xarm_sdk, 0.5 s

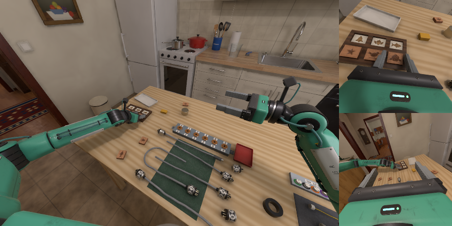R 524 -135 324, 44 89 -7, 89 -45 -8, 110. L 723 290 33, 79 -27 -55, -33 -94 0, 53. Camera 139 12 571, 76 10 -65, 13 -99 0
right.set_servo_cartesian([524.1, -135.3, 324.5, -131.6, -83.8, 15.1])
right.set_gripper_position(850)
left.set_servo_cartesian([723.3, 289.6, 32.6, -179.7, -56.6, -19.4])
left.set_gripper_position(410)

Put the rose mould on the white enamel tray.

right.set_servo_cartesian([524.2, -135.3, 324.3, -131.6, -83.9, 15.0])
left.set_servo_cartesian([723.3, 289.6, 31.4, -179.7, -56.6, -19.4])
left.set_gripper_position(294)
